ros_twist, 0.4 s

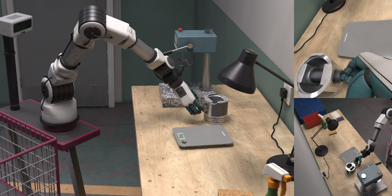R 658 -576 81, 80 -6 -60, -44 -73 -52, 48, tips 15 15 124, 20 78 125, 4 78 125, -12 78 122. Camera -971 -1700 894, 70 61 -37, 66 -75 1

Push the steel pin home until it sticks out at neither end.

twist: {linear: {x: -0.006, y: -0.009, z: -0.004}, angular: {x: 0.00, y: 0.00, z: 0.00}}
gripper: {position: 0.047}
thumb: {thumb_x: 0.000, thumb_y: 0.000, thumb_z: 0.000}
index: {index_x: 0.000, index_y: 0.000, index_z: 0.000}
middle: {middle_x: 0.000, middle_y: 0.000, middle_z: 0.000}
ring: {ring_x: 0.000, ring_y: 0.000, ring_z: 0.000}
